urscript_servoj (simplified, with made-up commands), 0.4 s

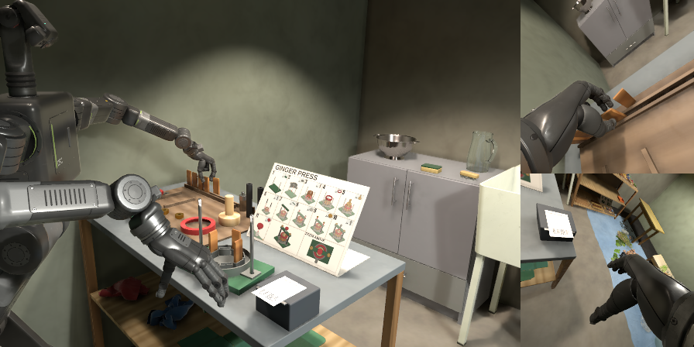R joints 69 89 -79 122 -126 56 -125, 400 -403 991, 0 0 -100, 99 -17 0, 96, tips 15 -12 123, 21 106 124, 4 106 125, -13 107 122, -28 104 102. L joints 75 80 -104 66 76 -29 36, 436 680 885, 0 0 -100, -82 -57 0, 22, tips 15 -28 124, 23 -65 125, 6 -65 125, -10 -41 66, -21 -39 60. Torso joints 360. Base. Camera 435 -1117 1434, 13 95 -28, 99 -13 1
right: servoj([1.1997, 1.5533, -1.3857, 2.1355, -2.1999, 0.9816, -2.1816])
right: rq_move(0)
right: set_thumb([0.015, -0.012, 0.123])
right: set_index([0.021, 0.106, 0.124])
right: set_middle([0.004, 0.106, 0.125])
right: set_ring([-0.013, 0.107, 0.122])
right: set_little([-0.028, 0.104, 0.102])
left: servoj([1.3149, 1.3890, -1.8158, 1.1544, 1.3326, -0.5103, 0.6305])
left: rq_move(197)
left: set_thumb([0.015, -0.028, 0.124])
left: set_index([0.023, -0.065, 0.125])
left: set_middle([0.006, -0.065, 0.125])
left: set_ring([-0.010, -0.041, 0.066])
left: set_little([-0.021, -0.039, 0.060])
set_torso([0.360])
set_base([0.000, 0.000, 0.0000])

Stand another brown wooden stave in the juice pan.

left: rq_move(223)
left: set_thumb([0.015, -0.033, 0.124])
left: set_index([0.023, -0.060, 0.125])
left: set_middle([0.006, -0.060, 0.125])
left: set_little([-0.021, -0.039, 0.059])
set_base([0.000, 0.000, -0.0001])
